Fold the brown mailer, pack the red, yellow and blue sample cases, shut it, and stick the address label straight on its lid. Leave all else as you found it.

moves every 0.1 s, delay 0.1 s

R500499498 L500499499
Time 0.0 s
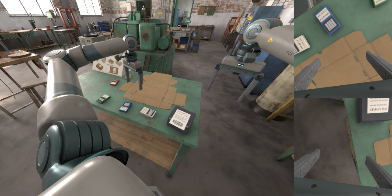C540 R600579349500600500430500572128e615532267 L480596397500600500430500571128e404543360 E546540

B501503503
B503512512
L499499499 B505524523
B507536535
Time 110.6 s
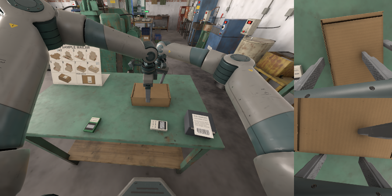C543 R513611399480598501402480503090e585546336 L505604366501599512504488599104e429510329 E501543

hold
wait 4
R499499500
hold
hold
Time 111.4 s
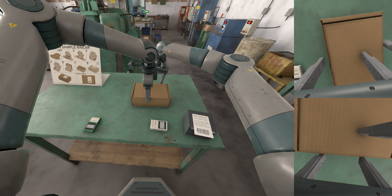C543 R513611399480598501402480504090e585547336 L505604366501599513504487599104e429510329 E501543

hold
R502477503 L498487495496498500500
R506457505500501501500 L496468494496495500497e497487493
R515446498500503505500 L491459497496489500500e494482490
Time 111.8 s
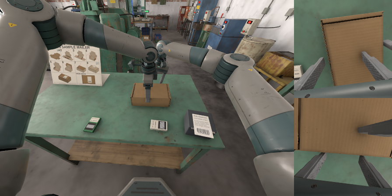C543 R513606399479598501402479504090e584544335 L504602365501599511502489599101e428508328 E501543

R525452485501507510496 L486462501497483499496e494482490
R536467471501510515500 L484474505498478499500
R542482463501512519493e590508466 L483483509498476499493
R544491457501513521500e595517457 L483488511498475499500
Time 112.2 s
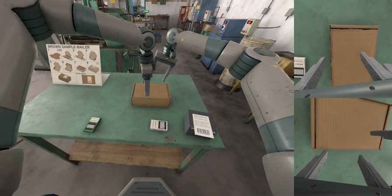C543 R521594395469595504406469511078e597540332 L501592366500600509484491598090e427503325 E501543

R544494454501513522493 L481489511499476499494
R543495453501513522500 L481489510499476499500
R544495453501513522493 L481488510499476499493
R544495453501513522500 L481489510499475499500
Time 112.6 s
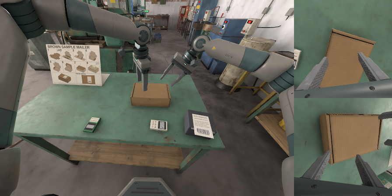C543 R537592379446583514420445524065e634548311 L494588370499600507455494589077e423501323 E501543

R544496453501513522492 L481489511499475499494
R544496454501513522500 L481489511499475499500e498495497
R544496454501513521493 L481489510499476499493
R544495454501514521500 L481489511499476499500
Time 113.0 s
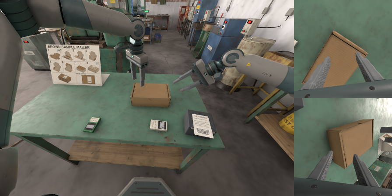C543 R550591366432570523438429533049e650554293 L489585374499600505434495575064e421500322 E501543

R544495454501514521493 L481489510499476499494
R543495454501513522500 L480490511499476499500
R543495454501513522492 L480490510499475499493
R543495454502513522500 L480489511499475499500e500497498
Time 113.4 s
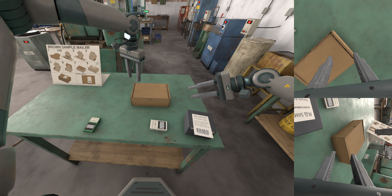C543 R566590350421549537465415540035e667559255 L482582378499600503414497552051e419498321 E501543

R541495457502513520493 L481489511499475499494
R530496470501509514500 L481489511499476499500e498501500
R517497484500505508500 L481489510499476499485e494507503
L480490511499476499500e494507503
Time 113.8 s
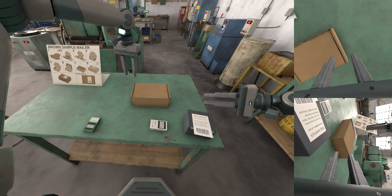C543 R577588340419534547486410542028e670554233 L476578382499600501403499526030e417498321 E501543

L481491511499477499500
L487492507499483500500
R499499498500500500497
R499499498500500500497
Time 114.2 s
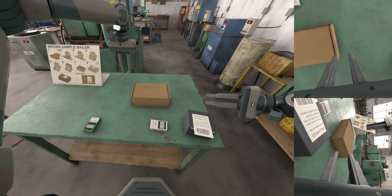C543 R578588339418534547487410542028e670554231 L472576384500600500400500506030e416499320 E501543

hold
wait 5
R498498499 L498499499
hold
hold
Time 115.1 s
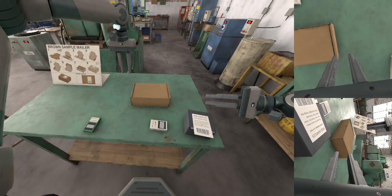C543 R578588339418534547487410542025e670554232 L471576385499600500400499505030e416498320 E501543

hold
hold
B499503497
B497511488
B494523475
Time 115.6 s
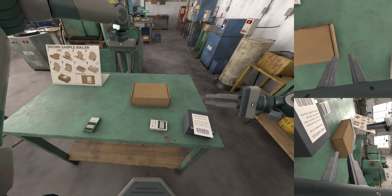C543 R577588339418533547487410542025e669554231 L471576385499600500400499505030e415498320 E501543

B492535462
B490546451
B488555441
B487561434
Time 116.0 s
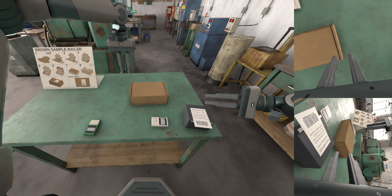C543 R577588339418534547487410542025e672554236 L470575385499600500400499505030e416498319 E501543

L499500499 B487564430
B487565429
B487564430
B487560434
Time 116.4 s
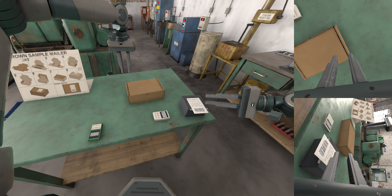C543 R577588339418534547487410542025e673554237 L471576385499600500400499505030e417499319 E501543

B488553441
B490545451
B492534463
B494522475
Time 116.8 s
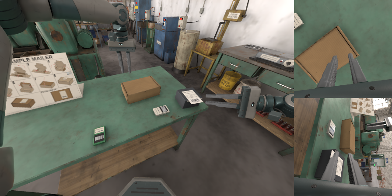C543 R578588339418534547487410542025e672554235 L471576385499600500400499505030e417499320 E501543

B497510488
hold
hold
hold
